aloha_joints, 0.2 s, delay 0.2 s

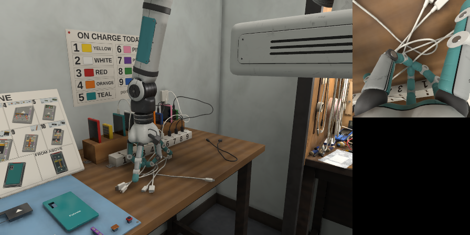R joints -11 61 103 0 16 -6, 529 92 21, 0 0 -100, 96 29 0, 1, tips 0 -8 135, 113 -37 129, 6 6 136, -6 7 135, -109 -35 133. Torso joints 851. Base. Camera -31 560 354, 65 -72 -23, -74 -67 -1
[-0.193, 1.072, 1.796, -0.006, 0.272, -0.100, 0.01, 0.000, -0.008, 0.135, 0.113, -0.037, 0.129, 0.006, 0.006, 0.136, -0.006, 0.007, 0.135, -0.109, -0.035, 0.133, 0.851, 0.000, 0.000, 0.000]

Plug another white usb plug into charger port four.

[-0.193, 1.072, 1.796, -0.006, 0.272, -0.100, 0.00, 0.000, 0.004, 0.124, 0.110, -0.035, 0.132, -0.004, -0.005, 0.126, 0.003, -0.004, 0.126, -0.110, -0.036, 0.132, 0.851, 0.000, 0.000, 0.000]
